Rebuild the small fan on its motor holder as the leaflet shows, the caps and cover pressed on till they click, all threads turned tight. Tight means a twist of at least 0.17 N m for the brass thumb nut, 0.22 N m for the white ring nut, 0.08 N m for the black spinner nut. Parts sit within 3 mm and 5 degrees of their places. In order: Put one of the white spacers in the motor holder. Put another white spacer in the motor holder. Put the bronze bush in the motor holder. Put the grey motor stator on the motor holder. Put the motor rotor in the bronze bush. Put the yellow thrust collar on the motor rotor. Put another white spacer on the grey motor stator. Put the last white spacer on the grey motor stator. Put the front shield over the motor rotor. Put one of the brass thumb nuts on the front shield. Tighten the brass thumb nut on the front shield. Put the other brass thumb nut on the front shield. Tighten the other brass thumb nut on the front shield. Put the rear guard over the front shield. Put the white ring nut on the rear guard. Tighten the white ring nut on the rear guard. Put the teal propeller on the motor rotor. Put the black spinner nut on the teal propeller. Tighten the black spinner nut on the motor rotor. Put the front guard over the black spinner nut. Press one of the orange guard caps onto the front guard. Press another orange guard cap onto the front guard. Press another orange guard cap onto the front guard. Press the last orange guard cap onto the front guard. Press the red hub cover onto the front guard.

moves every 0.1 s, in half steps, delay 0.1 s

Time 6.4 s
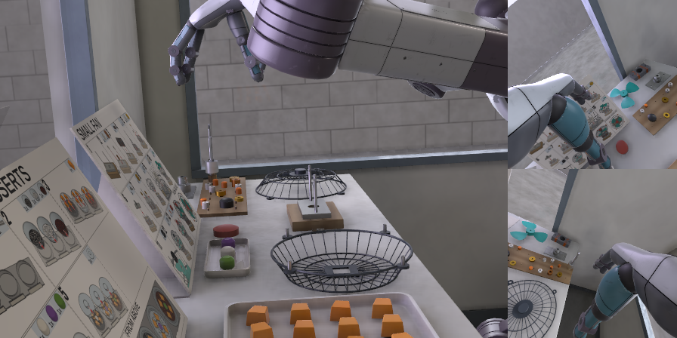C511 R518526686500600500402500520119t521486652i530630654m506630655e624534735 L481517574500600500598500479119t522514652i530370654m506370654e514495457

hold
Ri499500500m500498500
Ri497500500m500476498
Ri494500500m501446482
Ri493500499m502434454
Rm502453449
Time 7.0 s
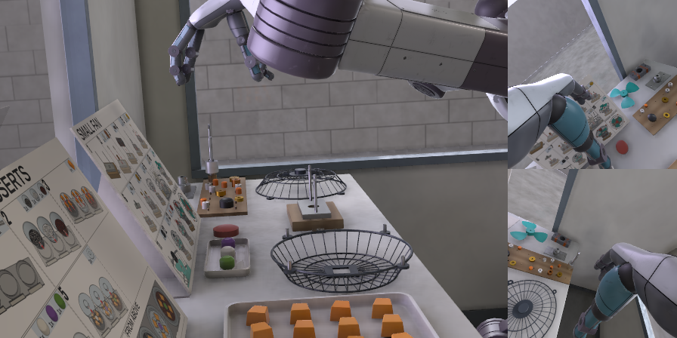C511 R518526686500600500402500520095t521486652i524628654m507574634e624534735 L481517574500600500598500479119t522514652i530370654m506370654e514495457

Rm502480464
hold
Rm500498492
Ri499499500m500500494
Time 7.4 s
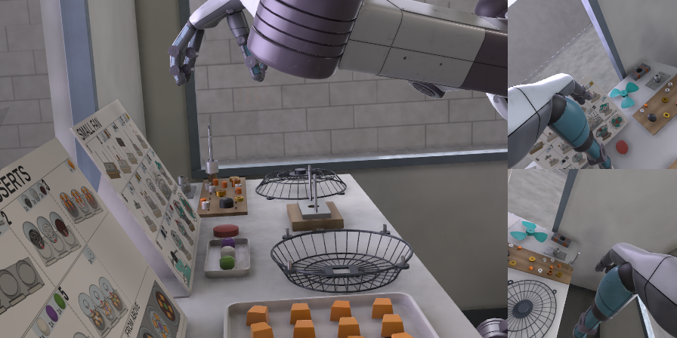C511 R518526686500600500402500520083t521486652i522625654m508554597e624534735 L481517574500600500598500479119t522514652i530370654m506370654e514495457

R500498500t500503501i499496500m500500496 L500498500t500497501i500503501m500504500
R500494500t500507501i500493500 L500494500t500493501i500507501m500507500
R500494500t500510501i500494499 L500492500t500490501i500510501m500510500
R500496500t500511501i500493499 Lt500489500i500510500m500511500
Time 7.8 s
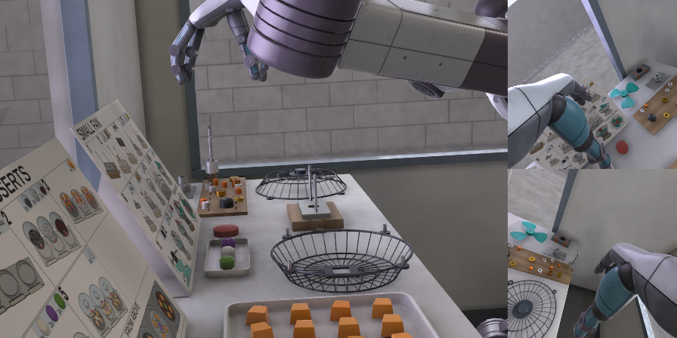C511 R518525686500600500402500520074t522492653i521617656m508554593e623534735 L481517574500600500598500479112t522508653i530376655m506375654e514495457

Rt500510500i500493499 Lt500490500i500509500m500511500
Rt500510500i500491500 Lt500490500i500510500m500511500
Rt500511500i500490500 Lt500490500i500510500m500510500
Rt500511500i500489500 Lt500489500i500510500m500511500
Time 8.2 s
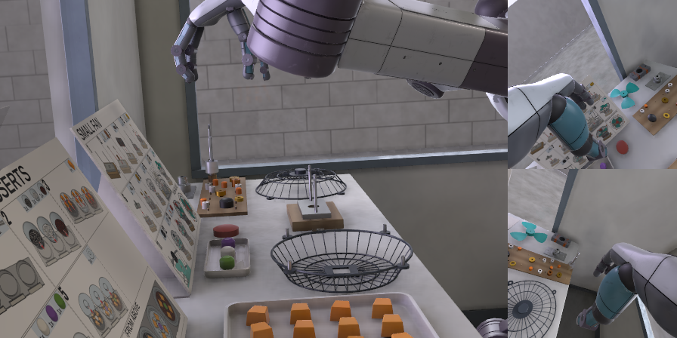C511 R518525686500600500402500520053t522506653i521605655m508554593e623534735 L481516574500600500598500479082t522494653i530391655m506391654e514495457

Rt500511500i500489500 Lt500489500i500510500m500511500 B495500503
Rt500510500i501489500 Lt500489500i500511500m500511500 B483499511
Rt500509500i501490500 Lt500490500i500511500m500511500 B467498522
Rt500509500i501489500 L510494496t500491500i500511500m500510500 B453497531
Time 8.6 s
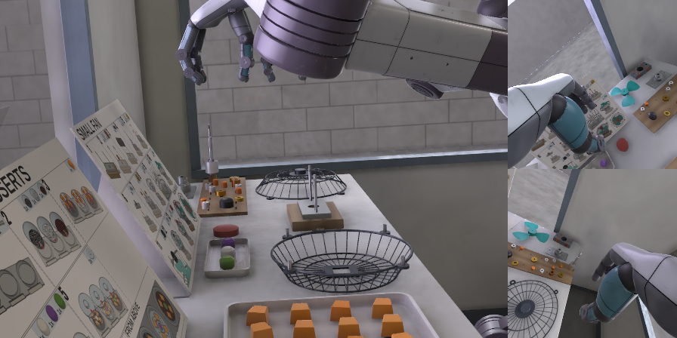C511 R519526682501600500401501517033t522519654i522592655m508554593e624534733 L485517569501600499598499482055t522480653i530405655m506405654e523495453

Rt500510500i501489500 Lt500492500i500505500m500505500 B443497536
Rt500510500i500495500 Lt500498500i500504500m500503500 B440496538
Rt500510500i500496500 Lt500497500 B444496536
Rt500503499i500494499m500500499 Lt500499500i500504500m500502500 B455497530
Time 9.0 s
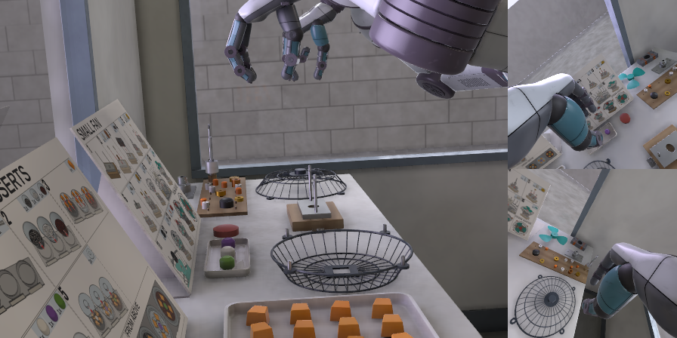C511 R530524666500600500400500508019t522530654i523583655m508554593e628534728 L507516550500600500600500491043t522474653i530411655m506411654e548495441

Rt501514496i503481495m500500497 Lt500492498i500506498m500504499 B469498520
Rt500502500i500499500m500501500 Lt500499500i500500499m500501500 B486499509
Rt500504500i500499500m500500501 Li500497500m500499500
Rt501511497i501493498m500500498
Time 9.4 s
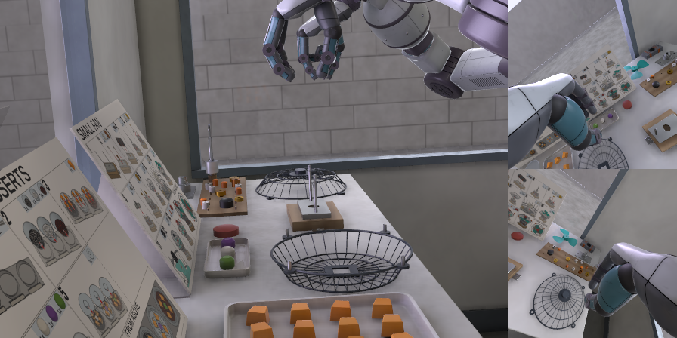C511 R537524658499600500400499503006t522538652i524574653m508555592e631534724 L520516542500600500600500496036t522470653i530415654m506413654e570495432

Rt499498501i499505501m500500501
Rm500500501
Rt499492502
hold
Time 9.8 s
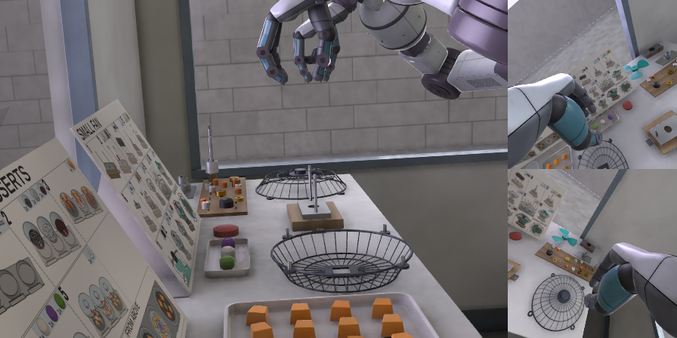C511 R535525659500600500400500503009t521537653i523578654m509555593e631534724 L518516542500600500600500496040t522472653i530412654m506412654e569495433

hold
hold
hold
hold
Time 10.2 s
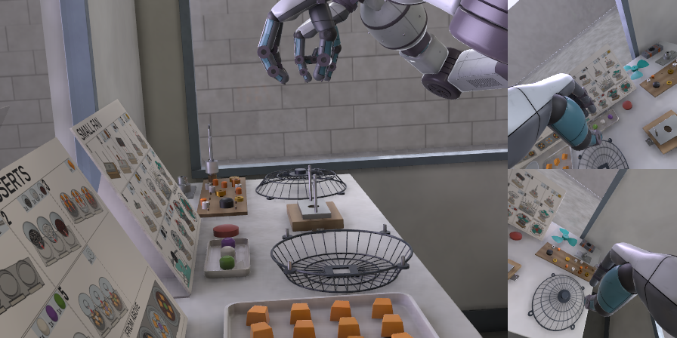C511 R535525659500600500400500503011t521536653i523580655m509555593e631534724 L518517542500600500600500496040t522472653i530412654m506412654e569495433

R500500500
R496502499500498500500
R487506494500494498500e494498499
R476510490497490496500e487492496
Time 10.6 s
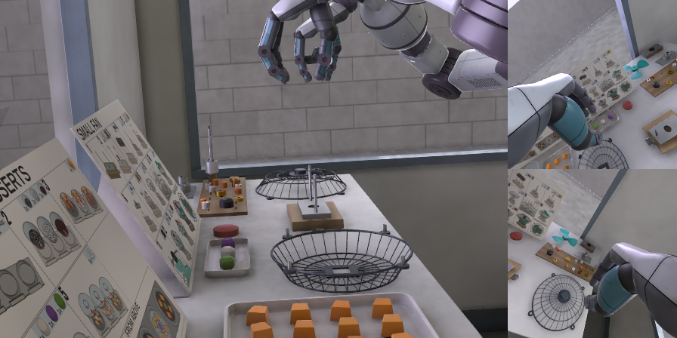C511 R534525658500600500400500502011t521536653i523580655m509555593e631534724 L518516542500600500600500496040t522472653i530412654m506412654e569495433

R465512488497486496500e481492495
R457516485497484496500e477492494
R450520482495480497500e474490492
R444522481495478497500e474486492
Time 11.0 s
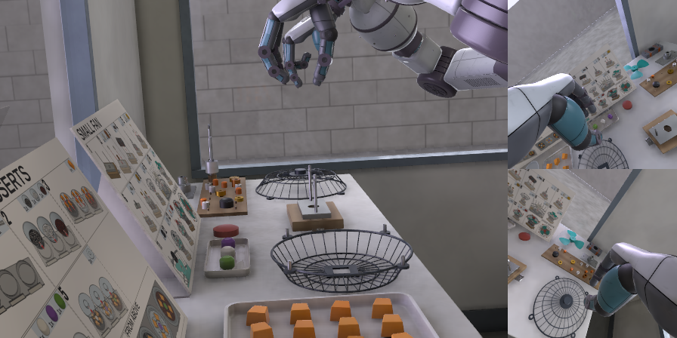C511 R527528655504600498401503491011t521536653i523580655m509555593e626532722 L518516542500600500600500496040t522472653i530412654m506412654e569495433

R438526480496476499500e474482492
R434528481496476499500e468478489
R430528484496478501500e465476488
R429528486498478500500e465474488
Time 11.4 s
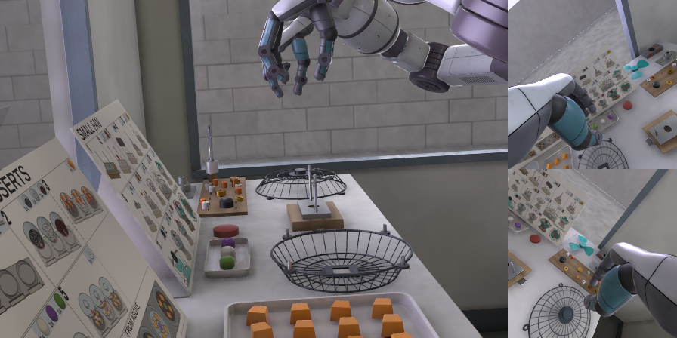C511 R514533651506600497403505474011t521536653i523580655m509555593e619528720 L518516542500600499600500496040t522472653i530412654m506412654e569495433

R429528490498480502500e467470487
R430526496499482504500e472468489
R433524501499484506500e476468490
R436522505499486506500e478470490
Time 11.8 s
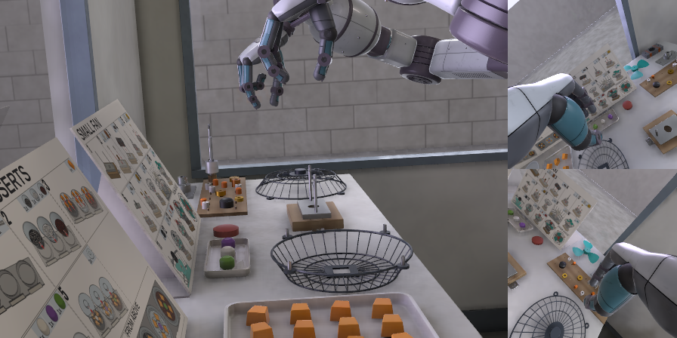C511 R501538650506600497407505463011t521536653i523580655m509555593e613524718 L518516542500600499600500496040t522472653i530412654m506412654e569495433

R443520510501488508500e485468493
R449516513503490508500e489470494
R458512513503492508500e489474494
R466508512e489482494
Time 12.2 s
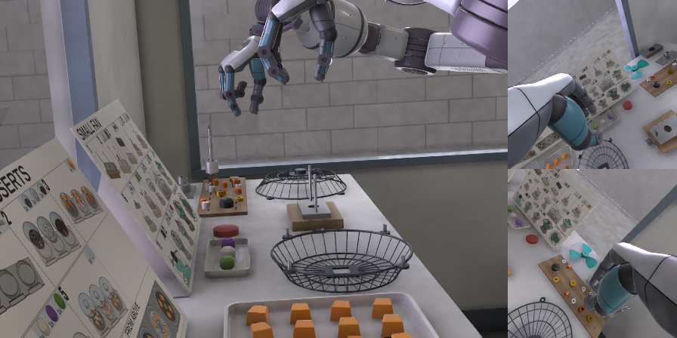C511 R489542652502600499411501455011t521536653i523580655m509555593e608516715 L518516542500600500600500496040t522472653i530412654m506412654e569495433

R474508513501496504500e495486497
R483504509501498504500e498490498
hold
hold
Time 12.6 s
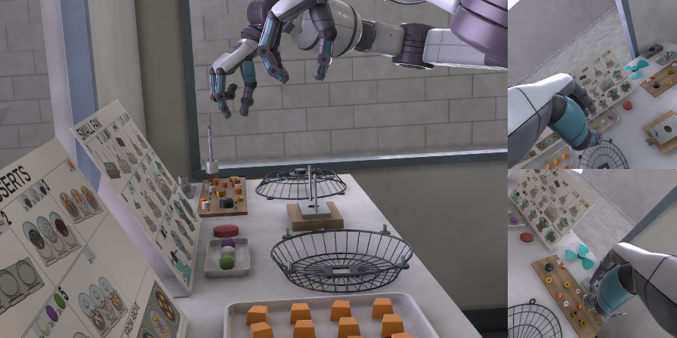C511 R485543653500600500411500454011t521536653i523580655m509555593e607514715 L518516542500600500600500496040t522472653i530412654m506412654e569495433

R500500500
hold
hold
R500504500 L494508499503510504500
R500514498 L486522498507520507500
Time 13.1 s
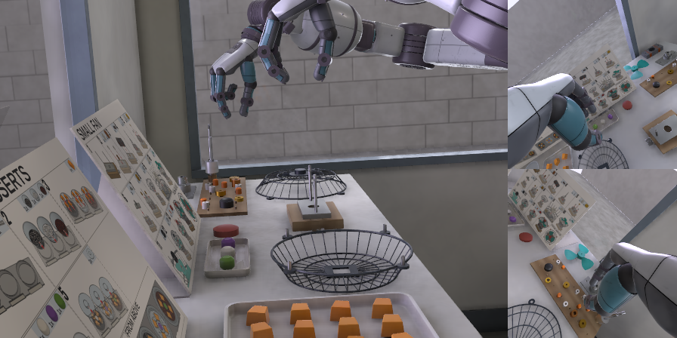C511 R485543653500600500411500454011t521536653i523580655m509555593e607514715 L518517542500600500600500493040t522472653i530412654m506412654e570495432

R499546494 L477558494510536512500
R496580490502500500500 L468592491513548518500
R496606490e505530503 L462614490516554522500e558602425
R497608492e505528503 L462618490516554524500e565598428
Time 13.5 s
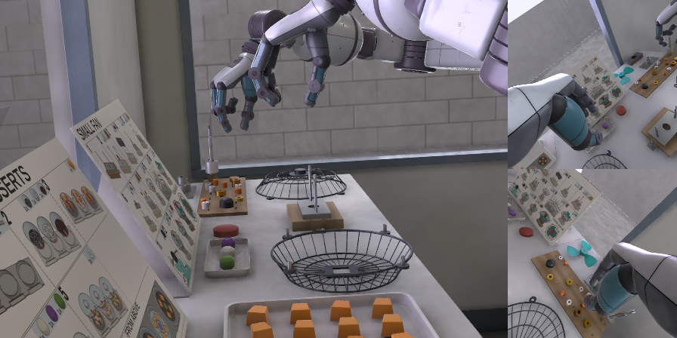C511 R485554652500600500411500454011t521536653i523580655m509555593e608517715 L513529542492599507595510469040t522472653i530412654m506412654e574506425

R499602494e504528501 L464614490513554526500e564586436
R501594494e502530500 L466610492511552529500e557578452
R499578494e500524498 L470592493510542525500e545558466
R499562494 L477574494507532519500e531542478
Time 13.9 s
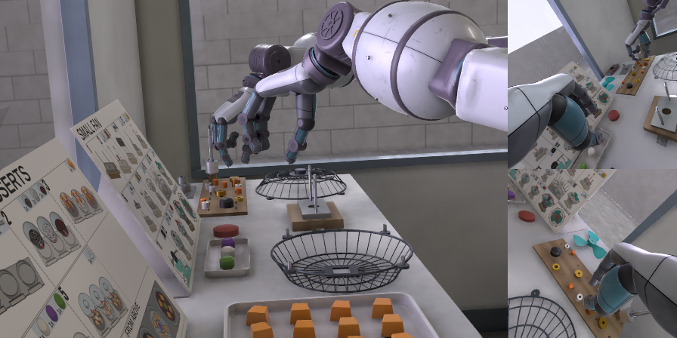C511 R485576651501600500411501454011t521536653i523580655m509555593e608524715 L505553541479596520572529438040t522472653i530412654m506412654e587526412

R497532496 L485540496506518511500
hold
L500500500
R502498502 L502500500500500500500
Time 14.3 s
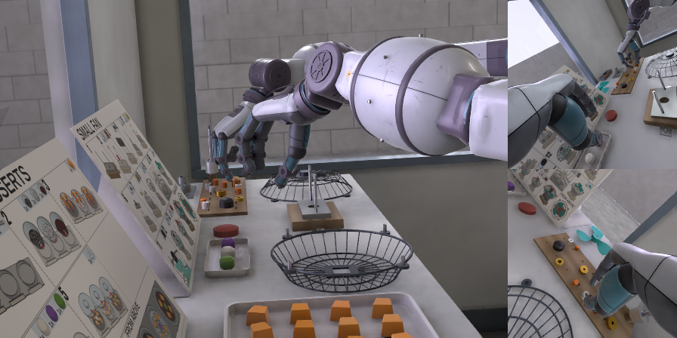C511 R484580650500600500411500454011t521536653i523580655m509555593e608525715 L503558540476594525566534433040t522472653i530412654m506412654e589528410

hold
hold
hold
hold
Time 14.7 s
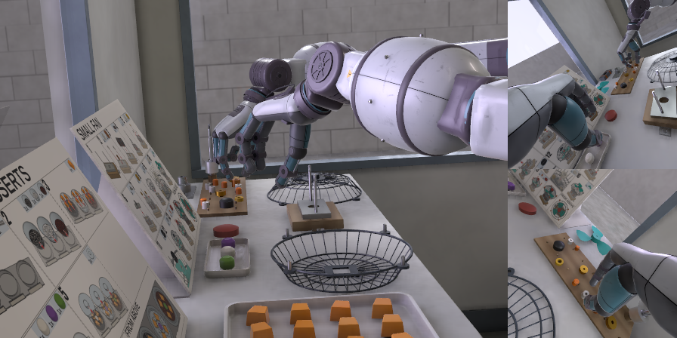C511 R484580650500600500411500454011t521536653i523580655m509555593e608525715 L503558540476594524566534433040t522472653i530412654m506412654e589528410

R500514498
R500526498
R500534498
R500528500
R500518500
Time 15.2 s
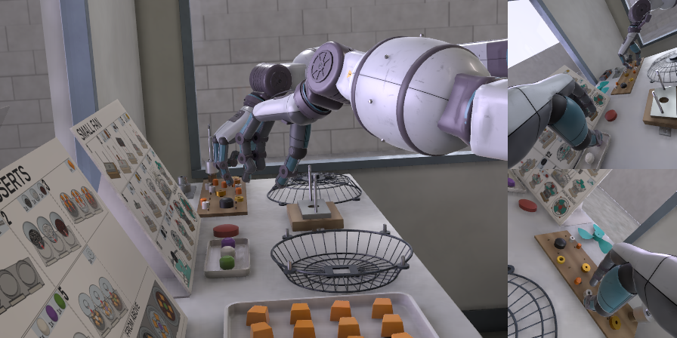C511 R484584650500600500411500454011t521536653i523580655m509555593e608527715 L503558540476594524566534433040t522472653i530412654m506412654e589528410

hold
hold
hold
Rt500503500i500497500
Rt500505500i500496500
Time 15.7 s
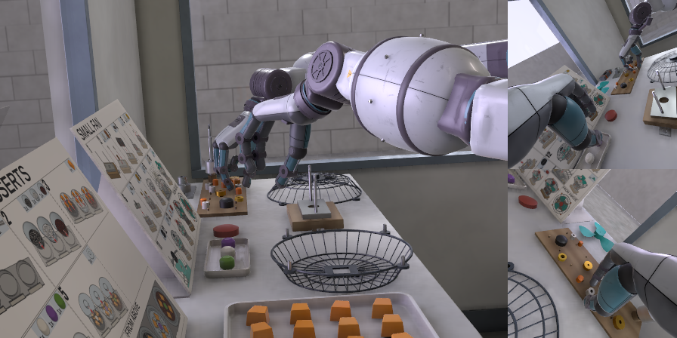C511 R484586650500600500411500454011t521536653i523580655m509555593e608528715 L503558540476594524566534433040t522472653i530412654m506412654e589528410

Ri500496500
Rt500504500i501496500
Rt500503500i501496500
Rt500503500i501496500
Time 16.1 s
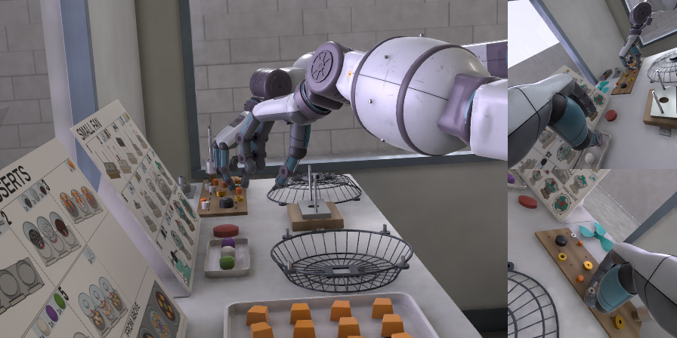C511 R484586650500600500411500454003t521541653i524575655m509555593e608528715 L503558540476594524566534433040t522472653i530412654m506412654e589528410

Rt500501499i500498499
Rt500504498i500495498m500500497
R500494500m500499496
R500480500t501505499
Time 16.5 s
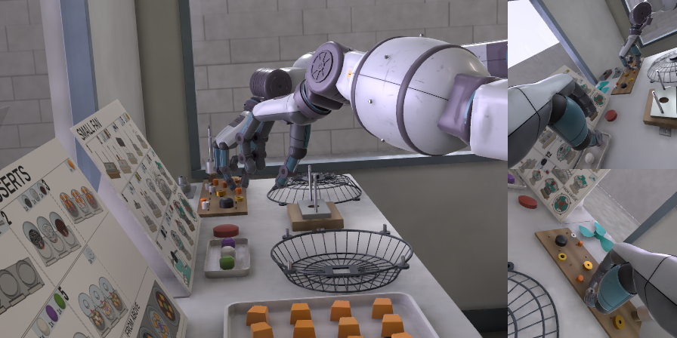C511 R484586650500600500411500454002t521541652i524573654m509555591e608528715 L503558540476594524566534433040t522472653i530412654m506412654e589528410

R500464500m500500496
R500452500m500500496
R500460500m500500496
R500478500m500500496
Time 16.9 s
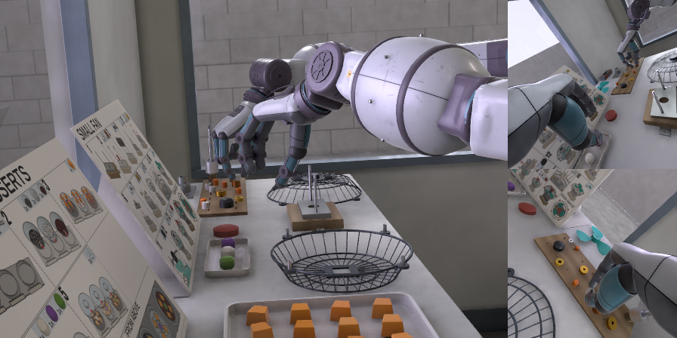C511 R484578650500600500411500454001t521542653i524573654m509554586e608526715 L503558540476594524566534433040t522472653i530412654m506412654e589528410

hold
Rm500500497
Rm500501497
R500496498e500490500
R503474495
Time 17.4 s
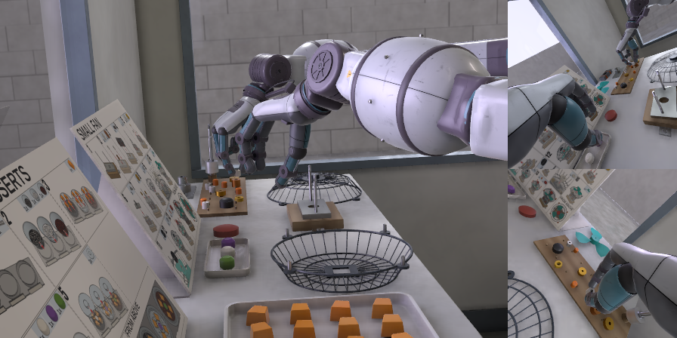C511 R484577650500600500411500454002t521542653i524573654m509555582e608526715 L503558540476594524566534433040t522472653i530412654m506412654e589528410

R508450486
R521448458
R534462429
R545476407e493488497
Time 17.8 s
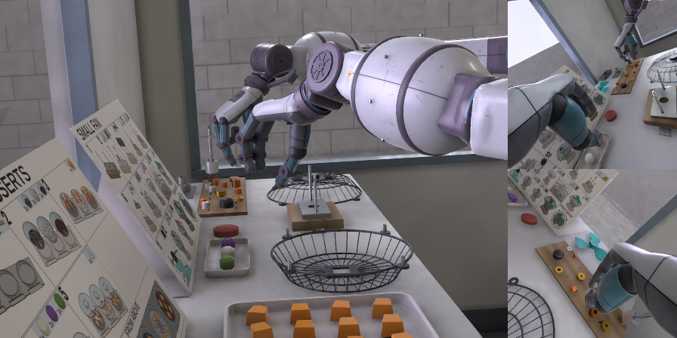C511 R487569645500600500411500454002t521542653i524573654m509555581e608522715 L503558541476594524566534433040t522472653i530412654m506412654e590528410

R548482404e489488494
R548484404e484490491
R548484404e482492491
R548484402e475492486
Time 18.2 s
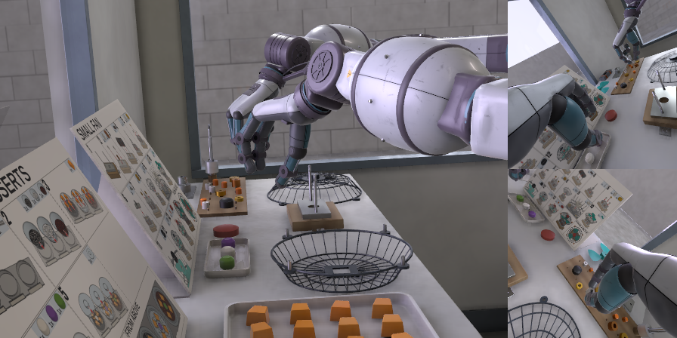C511 R496565628500600501411500454002t521542653i524573654m509555581e606520714 L503558540476594524566534433040t522472653i530412654m506412654e590528410

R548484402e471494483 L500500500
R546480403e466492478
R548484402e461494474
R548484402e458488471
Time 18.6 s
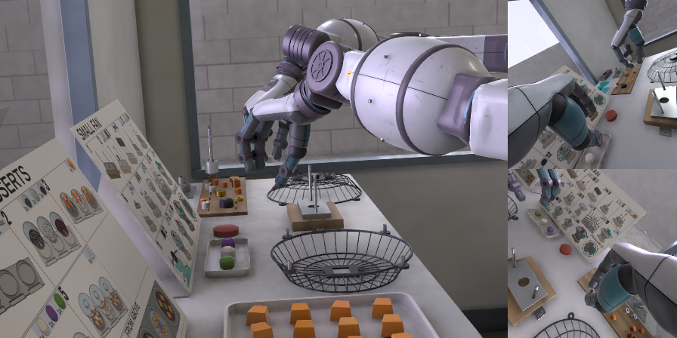C511 R507562607500600501411500454002t521542653i524573654m509555581e599519709 L503558540476594524566534433040t522472653i530412654m506412654e589528410

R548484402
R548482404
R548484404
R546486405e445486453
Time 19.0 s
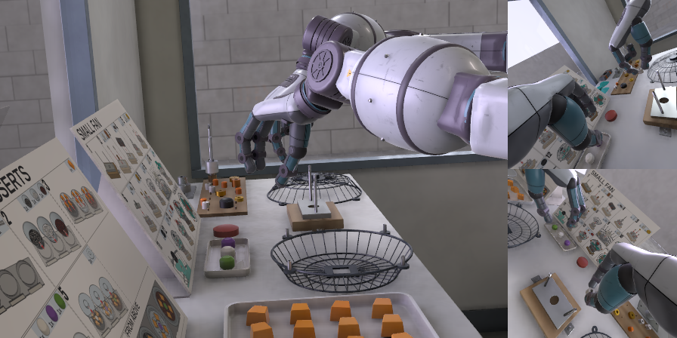C511 R517558588500600500411500454002t521542653i524573654m509555581e589517702 L503558540476594524566534433040t522472653i530412654m506412654e590528410

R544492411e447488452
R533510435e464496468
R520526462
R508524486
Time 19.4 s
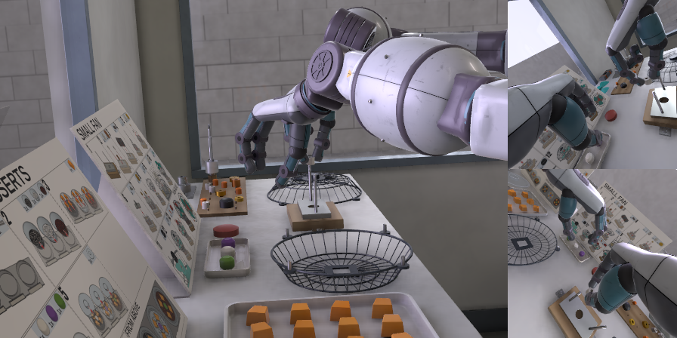C511 R524558573500600501411500454002t521542653i524573654m509555581e582515696 L503558540476594524566534433040t522472653i530412654m506412654e589528410

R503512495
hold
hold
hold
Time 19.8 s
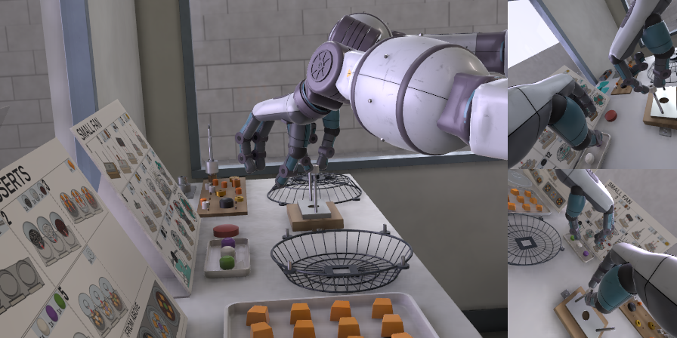C511 R525561571500600500411500454002t521542653i524573654m509555581e581517695 L503558541476594524566534433040t522472653i530412654m506412654e589528410

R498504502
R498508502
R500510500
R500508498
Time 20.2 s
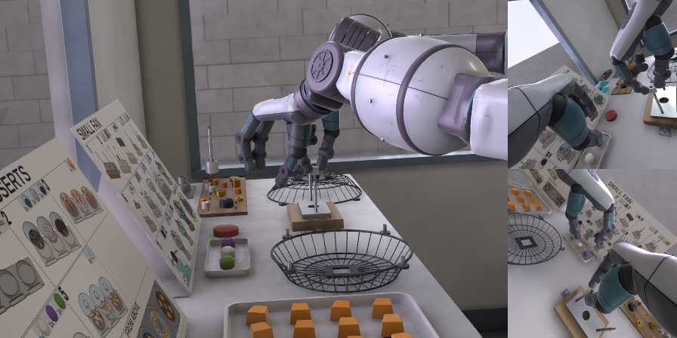C511 R525562571500600500411500454002t521542653i524573654m509555581e581517695 L503558541476594524566534433040t522472653i530412654m506412654e589528410

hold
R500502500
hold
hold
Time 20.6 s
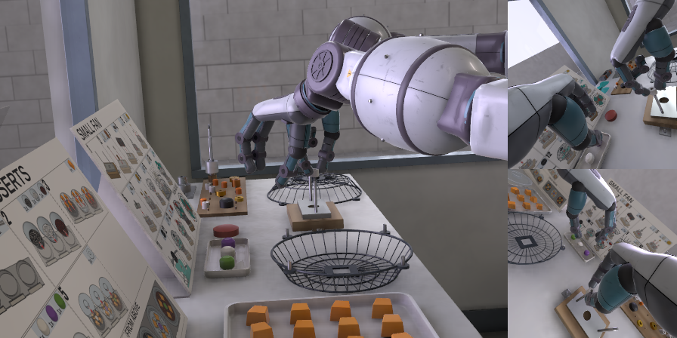C511 R525563571500600500411500454002t521542653i524573654m509555581e581518695 L503558540476594524566534433040t522472653i530412654m506412654e589528410

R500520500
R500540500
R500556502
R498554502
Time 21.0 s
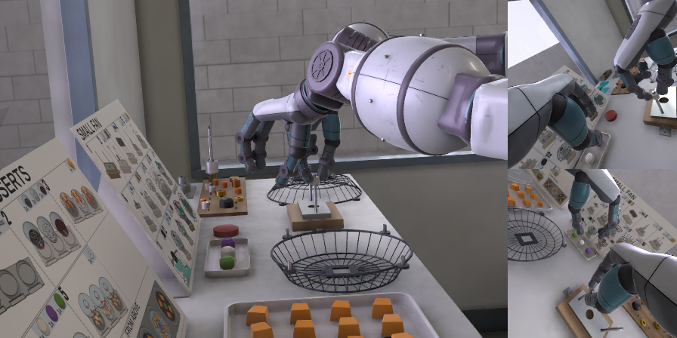C511 R525569571500600500411500454002t521542653i524573654m509555581e582522695 L503558540476594524566534433040t522472653i530412654m506412654e589528410

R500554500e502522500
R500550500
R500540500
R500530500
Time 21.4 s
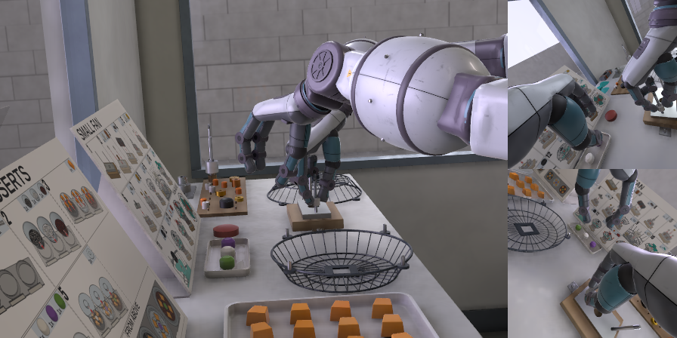C511 R525578571500600500411500454002t521542653i524573654m509555581e582525695 L503558540476594524566534433040t522472653i530412654m506412654e589528410

R500516500
R500506500
hold
hold
hold
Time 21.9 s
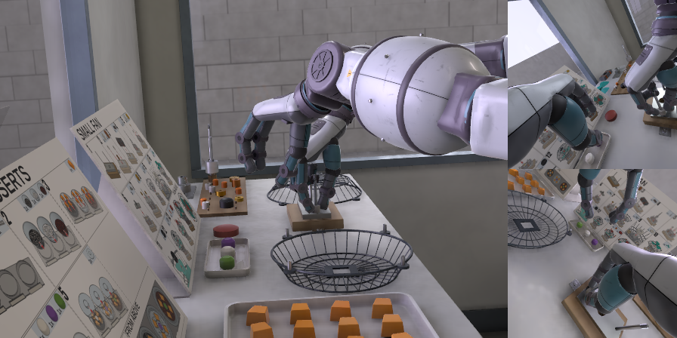C511 R525581571500600500411500454004t521541653i524574654m509555580e582527695 L503558540476594524566534433040t522472653i530412654m506412654e589528410

Rt501504499i500497499
Rt500501500i500499500
Rt500499500i500501500
hold
Rt500499500i500501500
Rt500499500i500501500
Rt500497500i499503500
Rt500497500i499504500
Ri499504500
hold
Ri500501500
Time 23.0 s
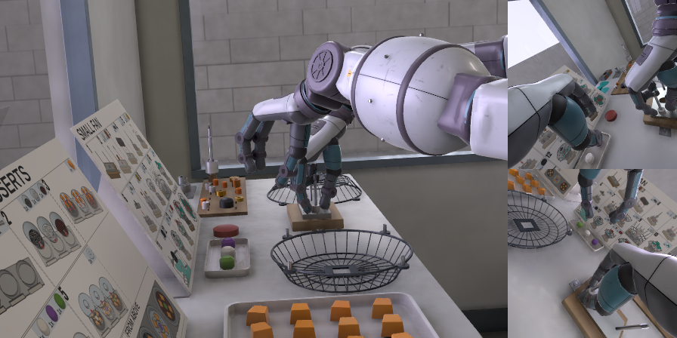C511 R525581571500600500411500454009t521538653i523578654m509555580e582527695 L503558540476594524566534433040t522472653i530412654m506412654e589528410

hold
Ri500499500
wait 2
R500468500
R500436500
R497410505i500501500m500499503e498450500
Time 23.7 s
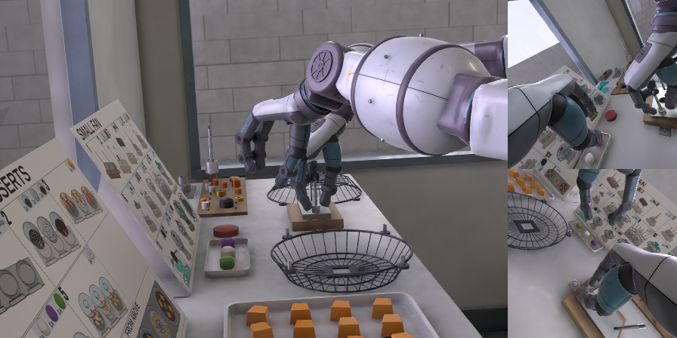C511 R525575571500600500411500454009t521537653i523578654m509555580e582525695 L503558541476594524566534433040t522472653i530412654m506412654e589528410

R490410514t500499500m500498505e503448506
R470424540500502500500i500502500m500499509e517458517
R452452565500506500500e529478527
R440486586500508498500m500501505e539496536
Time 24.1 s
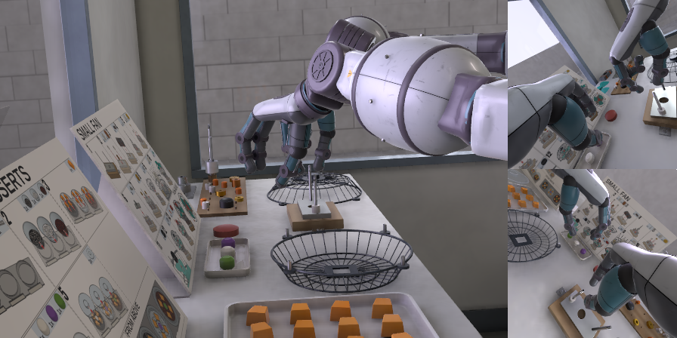C511 R520560578500600500411500455010t521537653i523580655m509554589e585517698 L503558540476594525566534433040t522472653i530412654m506412654e590528410

R435510592500506498500m500500503e538506532
R431522595500506500500m500500503e538512532
R431522595500508502500e535512528
R433522595500508502500m500501501e530512523
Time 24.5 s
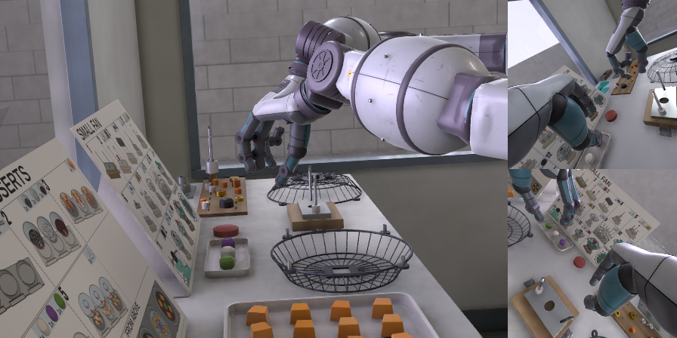C511 R506563597501600500409501459010t521537653i523580655m509554592e592519705 L503558540476594524566534433040t522472653i530412654m506412654e589528410

R432520597500508502500e525508518
R432522597500506500500
R432522597500508500500
R433522593500508502500
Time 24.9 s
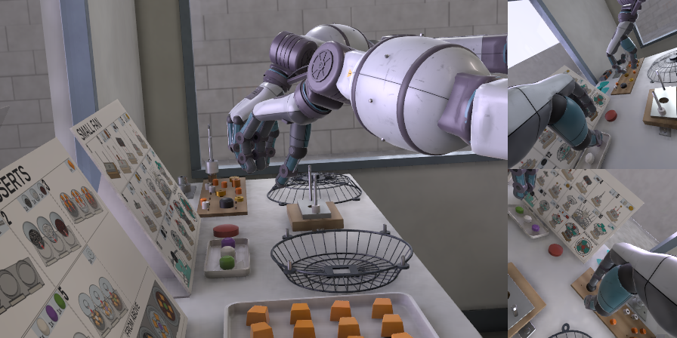C511 R492567616501600500407501464010t521537653i523580655m509554593e597521708 L503558540476594524566534433040t522472653i530412654m506412654e590528410

R433522593500508502500e507506505
R433522595500506502500e502504502
R431518595502506502500e498504498
R435522592500508502500e493508495
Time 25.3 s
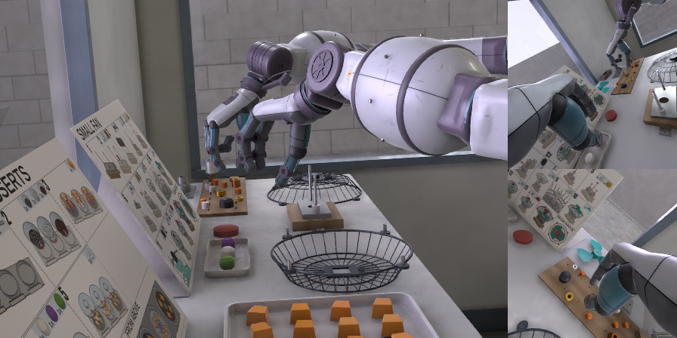C511 R480571632501600500405501467010t521537653i523580655m509555593e598522708 L503558540476594524566534433040t522472653i530412654m506412654e589528410

R438524588500508502500
R454536565
R474542537
R490534512
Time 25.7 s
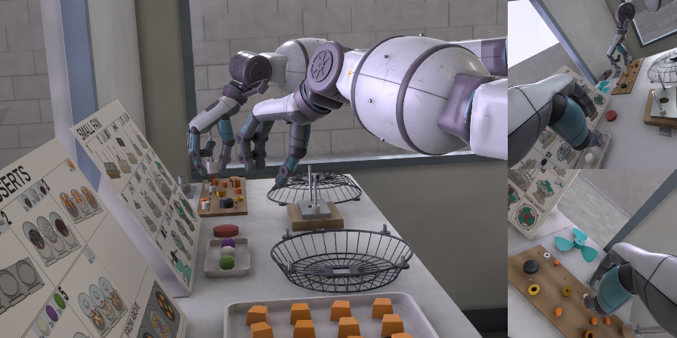C511 R469578648501600500404501471010t521537653i523580655m509555593e596525707 L503558541476594524566534433040t522472653i530412654m506412654e589528410

hold
hold
hold
hold
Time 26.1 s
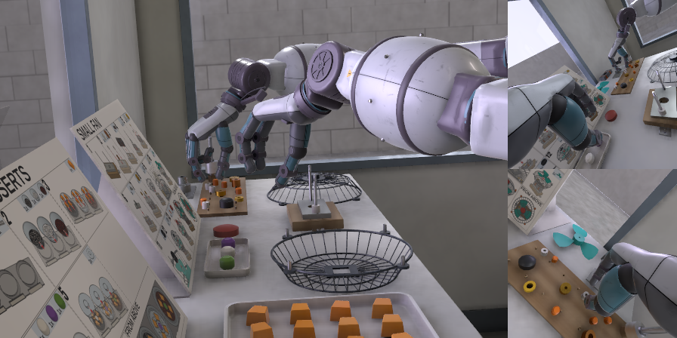C511 R468580648500600500404500471010t521537653i523580655m509555593e596526707 L503558540476594524566534433040t522472653i530412654m506412654e589528410

R500514500
R502526500
R502532500
R500526500
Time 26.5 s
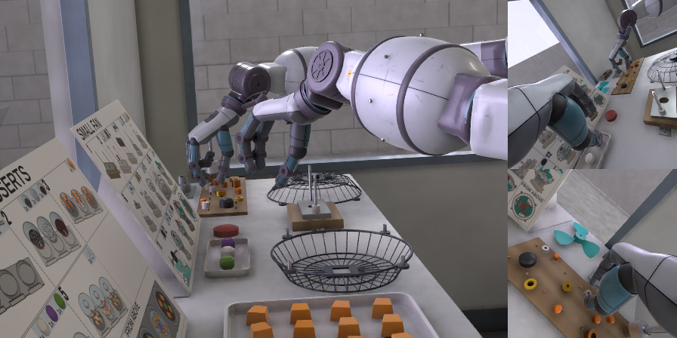C511 R469584648500600500404500471010t521537653i523580655m509555593e596528707 L503558540476594524566534433040t522472653i530412654m506412654e589528410

R500516500
hold
hold
hold
Rt500502500i500498500
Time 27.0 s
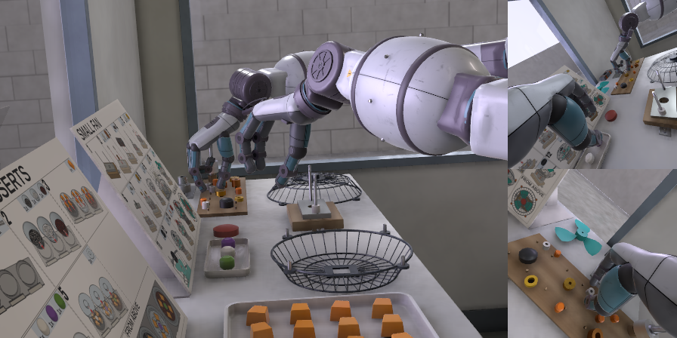C511 R469586648500600500404500471010t521537653i523580655m509555593e596528707 L503558540476594524566534433040t522472653i530412654m506412654e589528410

Rt500503500i500496500
Rt500503500
Rt500503500i500496500
Rt500503500i500496500
Ri500496500
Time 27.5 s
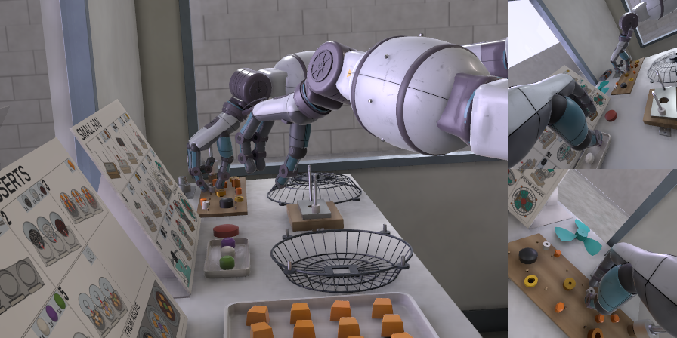C511 R469586648500600500404500471005t521540653i524576655m509555593e596528707 L503558540476594524566534433040t522472653i530412654m506412654e589528410

Rt500500501i500498500
Rt500502499i500498499m500500499
Rt501504499i501496499m500499496
hold
